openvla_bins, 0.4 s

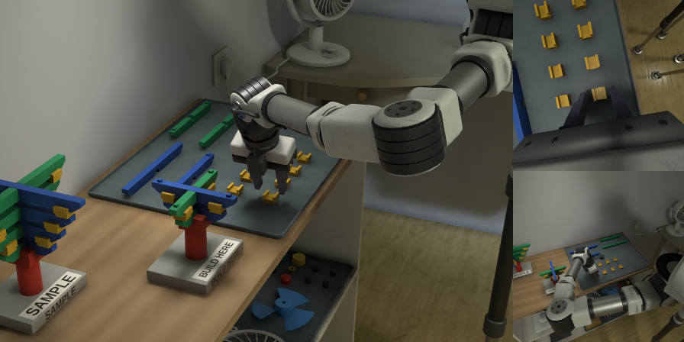R 27 26 1631, 14 67 73, 92 19 -35, 40. Base. Camera 814, 1 -89 -46

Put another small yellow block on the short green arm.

128 139 134 128 128 128 92 128 128 128
